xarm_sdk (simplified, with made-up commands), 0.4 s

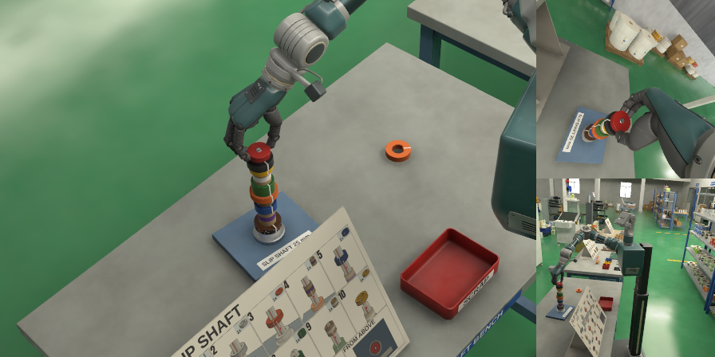R 561 32 258, -1 -1 -100, 64 77 -1, 32, tips 13 23 124, 23 72 125, 5 69 125, -10 43 56, -22 42 51. Base. Camera -86 976 1396, 38 -57 -73, -87 -48 -8
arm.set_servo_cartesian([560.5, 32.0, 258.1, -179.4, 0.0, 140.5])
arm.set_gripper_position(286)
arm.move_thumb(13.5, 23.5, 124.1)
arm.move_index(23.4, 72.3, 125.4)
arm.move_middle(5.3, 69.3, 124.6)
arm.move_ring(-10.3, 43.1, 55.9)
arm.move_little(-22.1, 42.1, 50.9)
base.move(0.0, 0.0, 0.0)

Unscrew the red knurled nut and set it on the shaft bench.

arm.set_servo_cartesian([559.8, 34.5, 257.6, -179.9, -0.4, 172.4])
arm.set_gripper_position(156)
arm.move_thumb(17.5, 45.3, 118.1)
arm.move_index(22.6, 57.2, 122.4)
arm.move_middle(6.3, 59.2, 121.6)
arm.move_ring(-10.8, 42.6, 55.6)
arm.move_little(-21.7, 41.9, 51.3)
base.move(-0.1, 0.1, 0.0)
